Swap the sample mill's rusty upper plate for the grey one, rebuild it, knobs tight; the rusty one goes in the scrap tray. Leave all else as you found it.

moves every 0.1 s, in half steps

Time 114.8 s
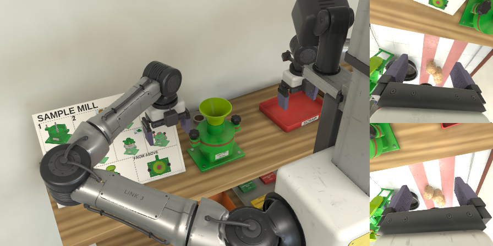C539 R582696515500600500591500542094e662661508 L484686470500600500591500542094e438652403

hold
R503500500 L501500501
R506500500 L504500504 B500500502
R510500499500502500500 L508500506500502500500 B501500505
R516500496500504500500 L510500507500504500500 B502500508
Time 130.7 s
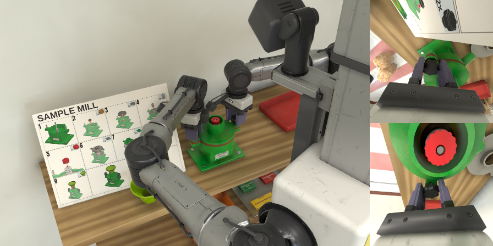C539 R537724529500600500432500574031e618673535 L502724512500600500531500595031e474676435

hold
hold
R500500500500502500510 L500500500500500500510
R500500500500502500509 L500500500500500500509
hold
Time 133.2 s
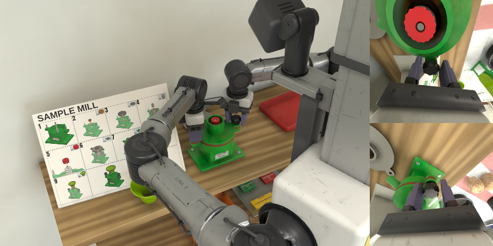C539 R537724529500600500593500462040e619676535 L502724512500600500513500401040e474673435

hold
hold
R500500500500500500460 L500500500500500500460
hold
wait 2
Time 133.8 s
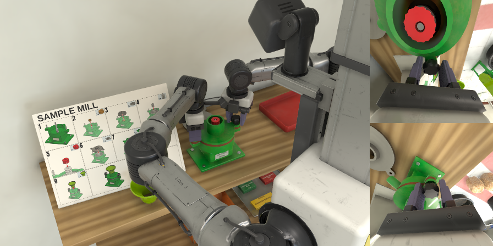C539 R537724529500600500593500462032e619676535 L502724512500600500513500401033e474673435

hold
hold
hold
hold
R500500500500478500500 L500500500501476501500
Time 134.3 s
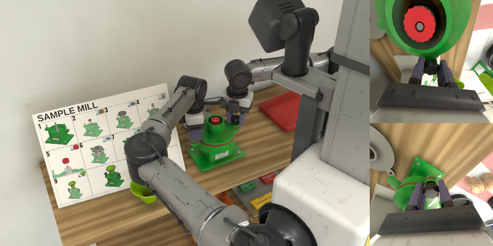C539 R537724529500600500593500464031e619676535 L502724512500600500515500401031e474673435

R500500500500436500500e501488501 L500500500501436501500
R500500500500406500500 L500500500500406500500
R500500500500398500500 L500500500500398500500e500500500
R500500500500398500500 L500500500500398500500
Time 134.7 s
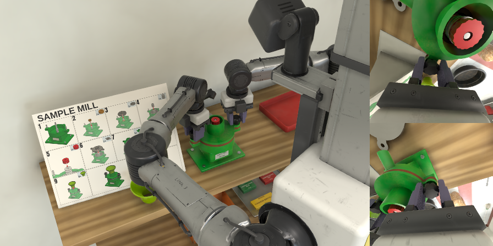C539 R537724529500600500595500530031e618675535 L502724512500600500573500432031e474674435

R500500500500398500500 L500500500500398500500
R500500500500396500500 L500500500500396500500
R500500500500396500500 L500500500500396500500e500500500
R500500500500398500500 L499500501500396500500
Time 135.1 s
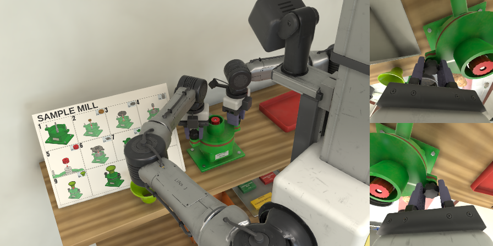C539 R537724529500600500548500588031e618675535 L502724512500600500600500502031e474674435

R500500500500398500500 L499500501500398500500
R500500500500396500500e501492501 L499500501500398500500e500498500
R500500500500396500500 L499500501500396500500
R500500500500396500500 L499500501500396500500
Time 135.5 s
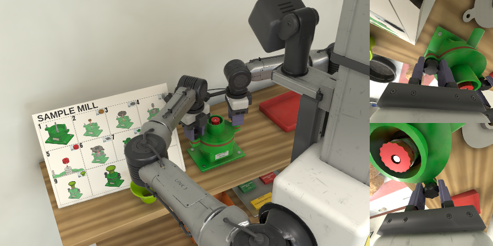C539 R537724529500600500473500596031e618673535 L502724512500600500570500571031e474674435

R500500500500398500500 L499500501500396500500
R501500501500420500500 L499500501500420500500
R501500501500460500500 L500500500500460500500
hold
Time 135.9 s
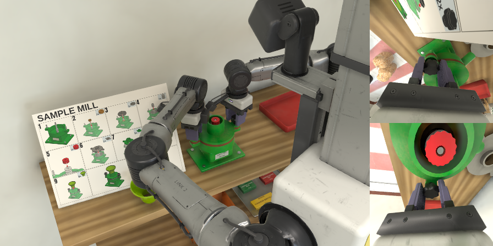C539 R537724529500600500433500574031e618674535 L502724512500600500531500595031e474676435

hold
R501500501499502499510 L500500500500502500510
R501500501499502499509 L500500500500502500509
hold
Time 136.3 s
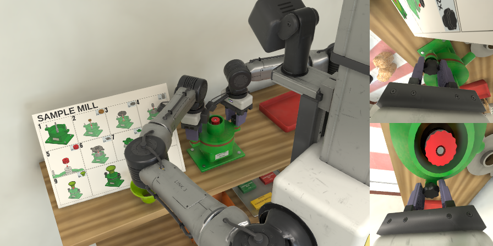C539 R537724529500600500433500574038e618674535 L502724512500600500531500595031e474676435

R501500501500500500500
hold
hold
R499500499500508500500 L500500500500506500500
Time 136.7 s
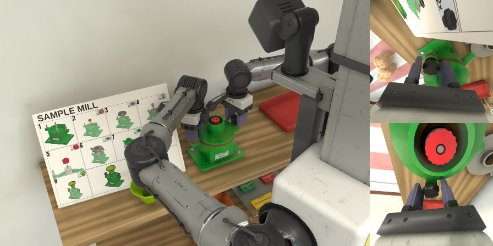C539 R537724529500600500433500574040e618674535 L502724512500600500531500595040e474676435

R500500500500544500500e500496500 L500500500500542500500
R500500500500582500500 L500500500500580500500
R500500500500600500500 L500500500500600500500
R501502499500602500500e500502500 L500502500500602500500e500492503
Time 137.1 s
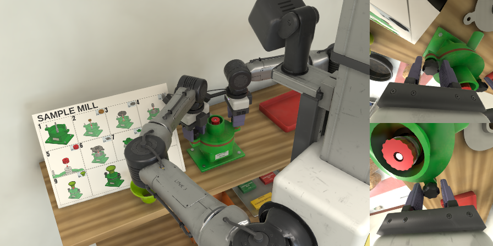C539 R537724529500600500486500599040e618674535 L502724512500600500579499561040e474676435

R500500500500602500500 L501500499500602500500
R500498500500602500500 L500498500500604500500
R500500500500602500500 L500500500500604500500
R500500500500604500500e503500500 L500500500500602500500e500494500
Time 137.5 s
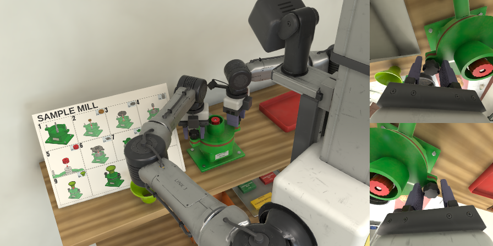C539 R537724529500600500559500581040e618675535 L502724512500600500599500489040e474675435

R501500499500604500500 L501500499500602500500
R500498500500602500500 L500500500501604501500
R500500500500602500500 L499502499500604500500
R500500500500602500500e500500500 L499500499500602500500e500492503
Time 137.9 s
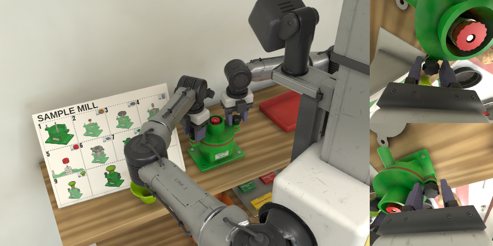C539 R537724529500600500599500517040e618675535 L502724512501600500563499423040e474674435

R501500499500602500500 L500500500500602500500
R500500500500596500500 L500498500501596501500
R500502500500560500500 L500500500500560500500
R500500500500522500500
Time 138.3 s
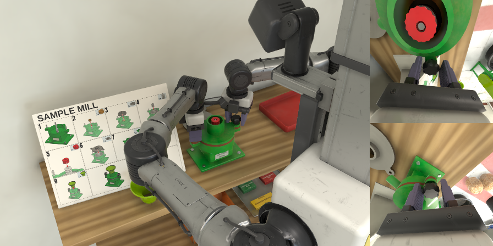C539 R537724529500600500593500463040e619676535 L502724512500600500513500401040e474673435

L500500500500502500500
hold
R500500500500500500460 L500500500500500500460
hold
hold
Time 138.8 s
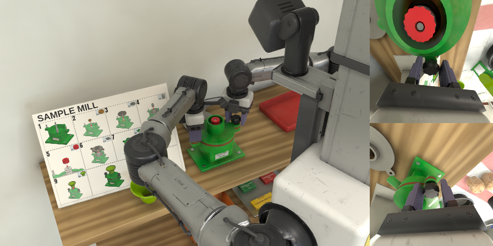C539 R537724529500600500593500462040e619676535 L502724512500600500513500401034e474673435

hold
hold
hold
R500500500500492500500 L500500500500492500500
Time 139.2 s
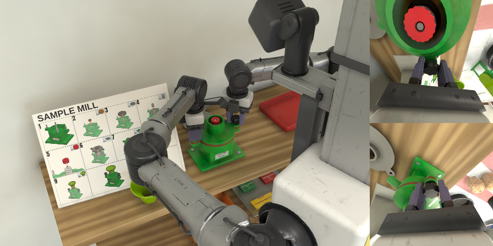C539 R537724529500600500593500462031e619676535 L502724512500600500513500401031e474673435

R500500500500456500500 L500500500500458500500
R500500500500418500500e500492500 L500498500500420500500e499494501
R500500500500402500500 L500498500500400500500
R500500500500398500500 L500498500500396500500
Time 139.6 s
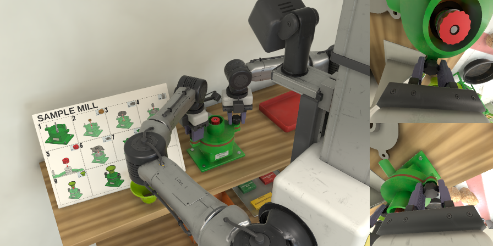C539 R537724529500600500600500502031e619675535 L502724512500600500551500414031e474673435

R500500500500396500500 L500498500500396500500
R500500500500398500500e501490501 L500498500500398500500
R500500500500398500500 L500498500500398500500e500498500
R500500500500398500500 L500498500500398500500
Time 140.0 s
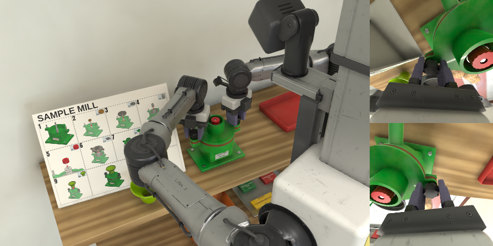C539 R537724529500600500564500577031e618674535 L502724512500600500599500483031e474674435

R500500500500396500500 L500498500500396500500
R500500500499396501500 L500498500500396500500
R500500500499398501500 L500498500500398500500e500498500
R500500500500398500500 L500498500500398500500
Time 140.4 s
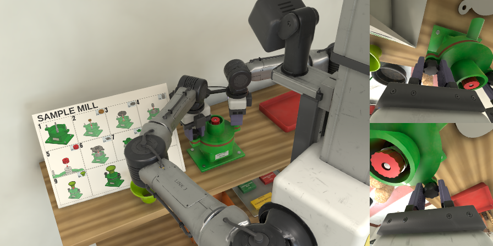C539 R537724529500600500492500600031e618673535 L502724512500600500583500557031e474675435

R500500500500396500500 L500498500500396500500
R500500500499404501500 L500500500500404500500
R500500500500440500500 L500500500500440500500e500498500
R500500500500478500500 L500500500500478500500
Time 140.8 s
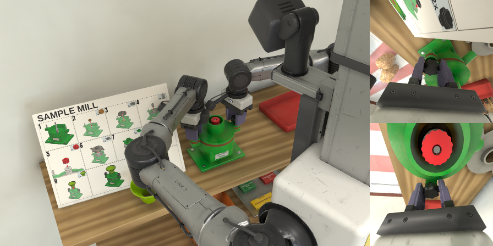C539 R537724529500600500434500575031e618673535 L502724512500600500533500595031e474676435

hold
hold
R500500500500500500510 L500500500500500500510
R500500500500500500509 L500500500500500500509
hold
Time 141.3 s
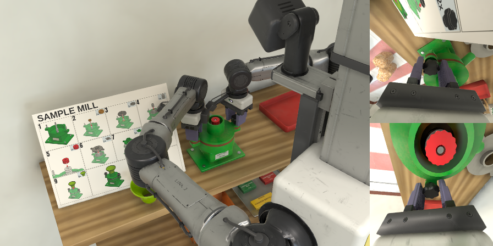C539 R537724529500600500433500574038e618673535 L502724512500600500531500595039e474675435

hold
R500500500500508500500 L500500500500508500500
R500500500500542500500e500498500 L500500500500544500500
R500500500500580500500 L500500500500580500500
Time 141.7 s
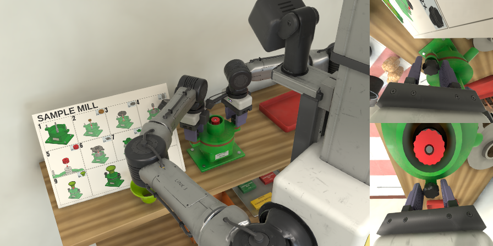C539 R537724529500600500450500587040e618673535 L502724512500600500551500586040e474675435

R501500501500600500500 L500498500500598500500
R503500500500604500500e503502500 L500500500500602500500
R500500500500604500500 L501500499500604500500
R500500500500602500500 L501500499500604500500e500494503
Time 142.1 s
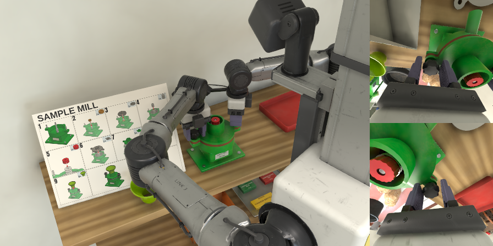C539 R537724529500600500524500597040e618674535 L502724512500600500596500527040e474675435

R500500500500602500500 L500498500500604500500
R500498500500602500500e503500500 L500500500500602500500
R500500500500604500500 L499502499500602500500
R501500499500604500500 L499500499500604500500e500494503
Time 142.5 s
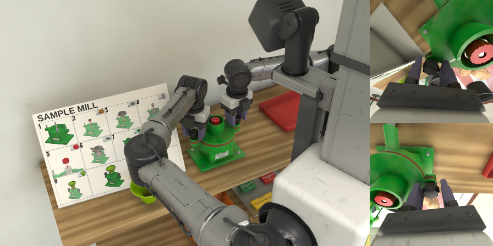C539 R537724529500600500585500552040e618675535 L502724512500600500588500452040e474674435

R501500499500602500500 L499500499500602500500
R500500500500602500500e503502500 L500500500500602500500
R500500500500602500500 L500500500500602500500
R500500500500596500500 L500500500500596500500
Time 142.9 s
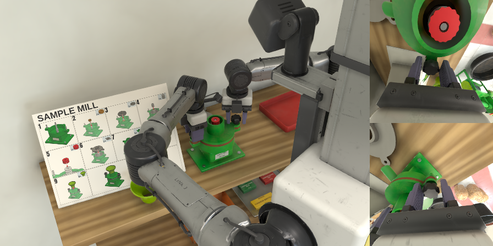C539 R537723529500600500598500480040e619676535 L502724512501600500531500405040e474674435

R499500499500560500500 L500500500500560500500e500494500
R499500499500522500500 L500500500500522500500
R500500500
L500500500
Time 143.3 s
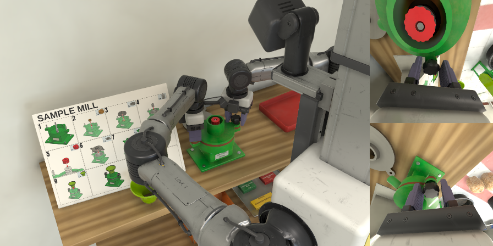C539 R537724529500600500593500462040e619676535 L502724512501600500513500401040e474673435

R500500500500500500460 L500500500501500501460
R500500500
hold
hold
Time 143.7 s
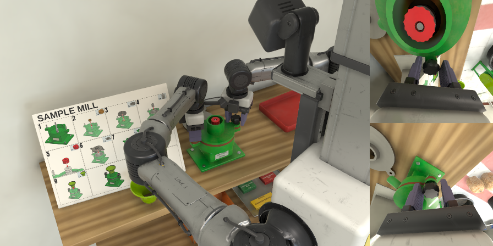C539 R537724529500600500593500462036e619676535 L502724512500600500513501401037e474673435

hold
hold
R500500500500492500500 L500500500500492500500
R500500500500456500500 L500500500500456500500
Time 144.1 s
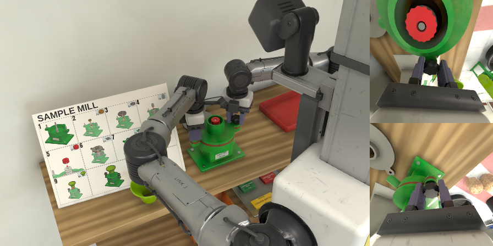C539 R537724529500600500595500468031e619676535 L502724512500600500519500402031e474673435

R500500500500418500500e501490501 L500500500500418500500
R500500500500402500500 L500500500500402500500
R500500500500398500500 L500500500499398499500e501498501
R500500500500396500500 L500500500500396500500
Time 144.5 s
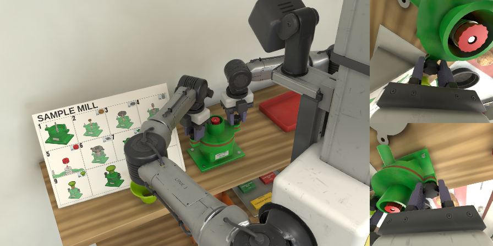C539 R537724529500600500592500539031e618675535 L502724512500600500580500439031e474673435

R500500500500396500500 L500500500500396500500
R500500500500398500500 L500500500500398500500
R500500500499398501500e501492501 L500500500500398500500e500502497
R500500500499396501500 L500500500501396499500
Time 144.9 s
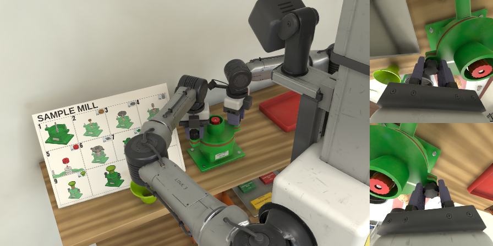C539 R537724529500600500548500588031e618674535 L502724512500600500600500502031e474674435

R500500500500396500500 L500500500501396499500
R500500500500398500500 L500500500500398500500e501500501
R500500500500398500500 L500500500500398500500
R500500500500396500500 L500500500501396499500
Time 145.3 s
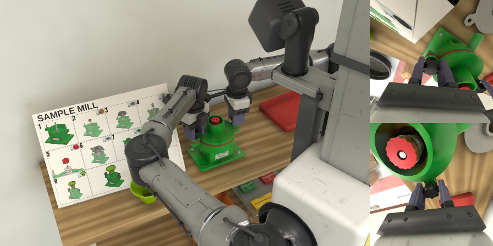C539 R537724529500600500464500593031e618673535 L502724512500600500563500578031e474675435

R500500500500404500500e497496500 L500500500501404499500
R500500500499440499500 L500500500500440500500
L500500500500478500500
hold
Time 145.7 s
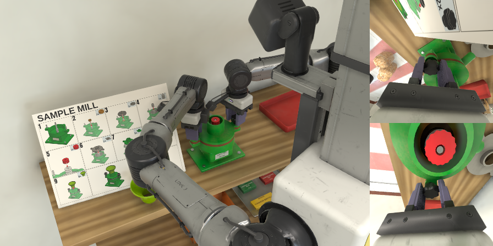C539 R537724529500600500433500574031e618673535 L502723512500600500531500595031e474676435

hold
R500500500500500500510 L500500500500500500510
R500500500500500500509 L500500500500500500509
hold
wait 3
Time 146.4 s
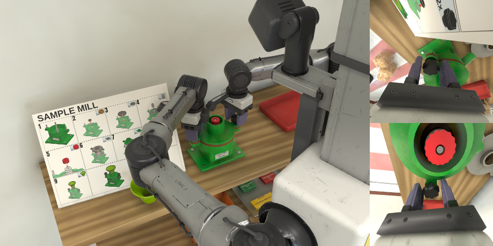C539 R537724529500600500433500574040e618673535 L502723512500600500531500595040e474676435

R500500500500522500500 L500500500500524500500
R500500500500564500500 L500500500500564500500
R500500500500592500500e500500500 L500500500500592500500e499490501
R500500500500602500500 L500500500500602500500
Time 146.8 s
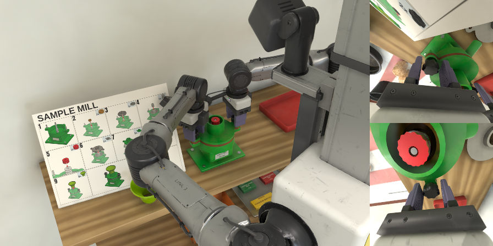C539 R537724529500600500467500595040e618673535 L502724512500600500566500575040e474675435

R500498500500602500500 L500498500500602500500
R503500500500602500500 L501500499500602500500
R501500499500604500500e503500500 L501502499500604500500e499494499
R500500500500604500500 L499500499500604500500
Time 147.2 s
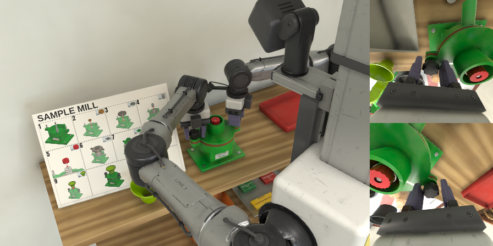C539 R537724529500600500542500591040e619674535 L502724512500600500600500508040e474674435

R499500501500604500500 L499498499500602500500
R500500500500602500500 L500500500500602500500
R501500499500602500500e503500500 L500500500500602500500e499496499
R501500499500602500500 L500500500500602500500
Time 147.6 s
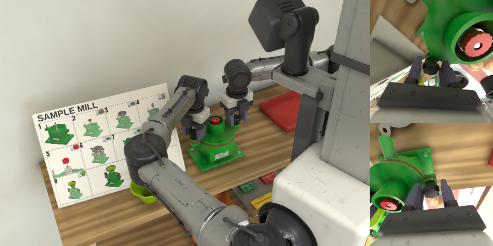C539 R537724529501600500593500536040e618675535 L502723512500600500577500437040e474674435

R500500500500602500500 L499500499500604500500
R500500500500604500500 L500500500500604500500e499492499
R500500500500580500500 L500500500500580500500
R500500500501538501500 L500498500500538500500
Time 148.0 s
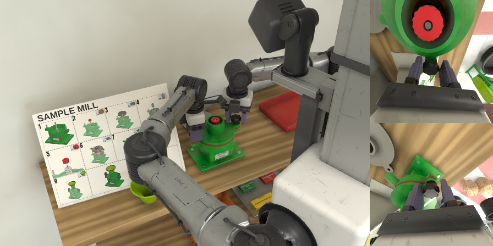C539 R537724529500600500594499467040e619676535 L502723512500600500518500402040e474672435

R500500500501510501500 L500500500500510500500
hold
hold
R500500500500500500460 L500500500500500500460
hold
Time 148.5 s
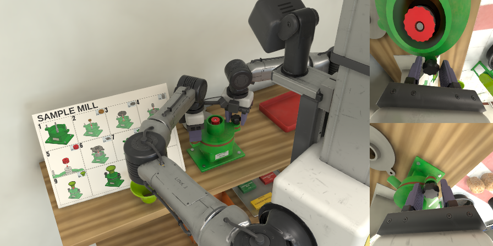C539 R537724529500600500593500462040e619676535 L502723512500600500513500401040e474673435

hold
hold
hold
hold
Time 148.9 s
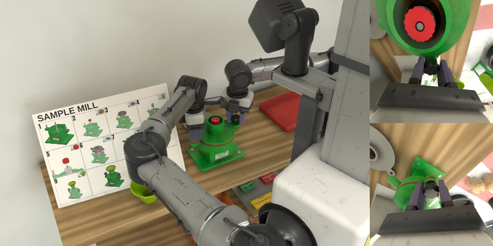C539 R537724529500600500593500462031e619676535 L502723512500600500513500401031e474673435

R500500500500476500500e499488501 L500500500500476500500
R500500500500436500500 L500500500500436500500
R500500500500408500500 L500500500500406500500
R500500500500398500500 L500500500500398500500
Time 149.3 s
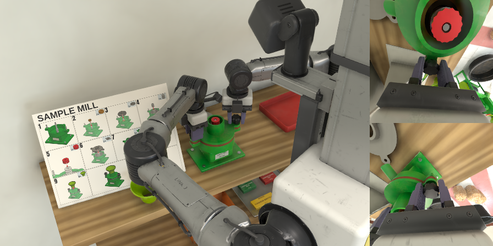C539 R537724529500600500600500502031e619675535 L502723512500600500551500414031e474673435

R500500500500396500500 L500500500500398500500e501500501
R500500500500396500500 L500500500500398500500
R500500500500398500500 L500500500500396500500
R500500500500398500500 L500500500500396500500e500498500
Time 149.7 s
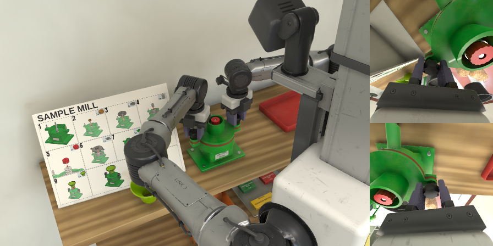C539 R537723529500600500571500571031e619675535 L502723512500600500597500474031e474674435

R500500500500396500500 L500500500500396500500
R500500500500396500500e499490501 L500500500500398500500
R500500500500398500500 L500500500500398500500
R500500500500398500500 L500500500499396499500e503500503
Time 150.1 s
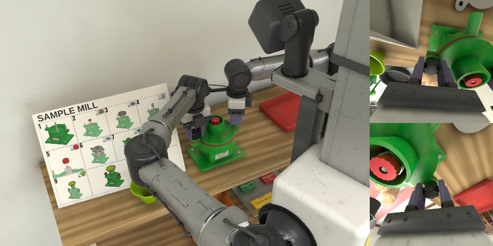C539 R537723529500600500501500600031e618673535 L502723512500600500588500548031e474675435

R500500500500396500500 L500500500499396499500
R500500500500396500500 L500500500500398500500
R500500500500420500500 L500500500500420500500
R500500500500460500500 L500500500500460500500
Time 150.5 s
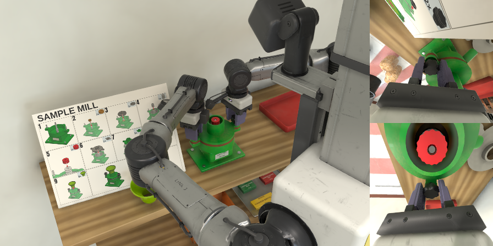C539 R537723529500600500436500577031e618673535 L502723512500600500535500594031e474675435

hold
hold
R500500500500502500510 L500500500500500500510
R500500500500500500509 L500500500500500500509
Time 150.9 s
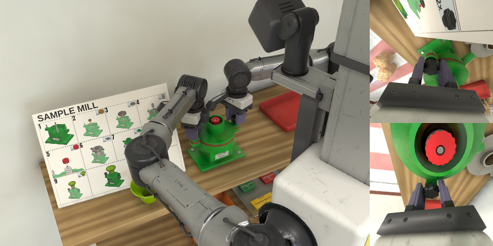C539 R537723529500600500433500574031e618673535 L502723512500600500531500595031e474675435

R500500500500500500500
hold
hold
hold
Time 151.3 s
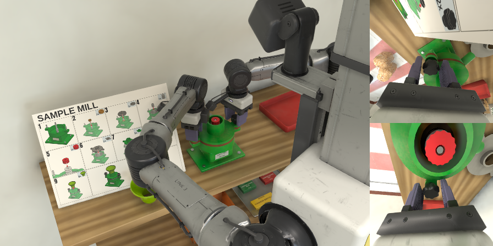C539 R537723529500600500433500574040e618673535 L502723512500600500531500595040e474675435

R500500500500506500500 L500500500500508500500
R501500501500542500500 L500500500500542500500
R501500501500582500500 L500500500500580500500e497490497
R500500500500600500500 L500500500500600500500
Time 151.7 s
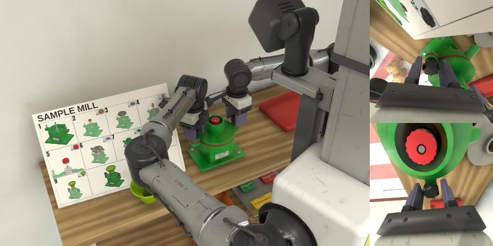C539 R537723529500600500458500591040e618673535 L502723512500600500558500581040e474675435

R500500500500602500500e500498500 L500500500500604500500
R501500499500602500500 L501500499499602499500
R501500499500604500500 L501500499500602500500
R501500499500604500500 L501500499500602500500
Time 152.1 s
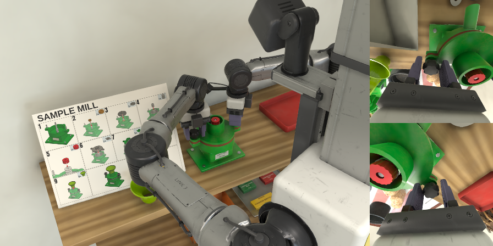C539 R537723529500600500533500594040e619674535 L502723512500600500598500518040e474674435

R500500500500602500500e500500500 L499500499500604500500e500494503
R500500500500602500500 L500500500500604500500
R500500500500604500500 L500500500500602500500
R500500500500602500500 L500500500500602500500
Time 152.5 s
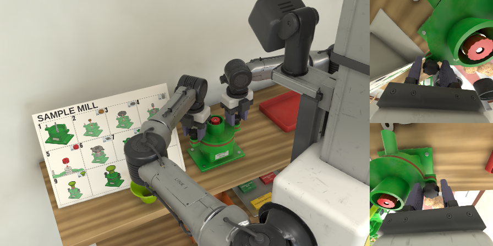C539 R537723529500600500590500544040e619675535 L502723512500600500583500444040e474674435

R500500500500602500500e500500500 L499500499500604500500e500492503
R500500500500604500500 L499500499500602500500
R500500500500596500500 L499500501500596500500
R501500499500560500500 L500500500500560500500
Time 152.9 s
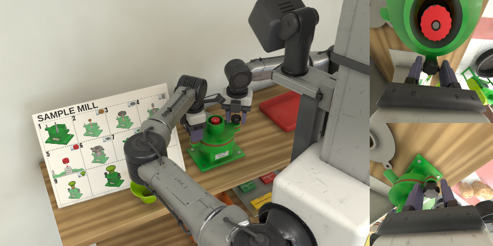C539 R537723529500600500596500471040e619676535 L502723512500600500523500403040e474673435

R501500499500522500500 L501500499500522500500
R500500500
hold
R500500500500498500460 L499500501500498500460
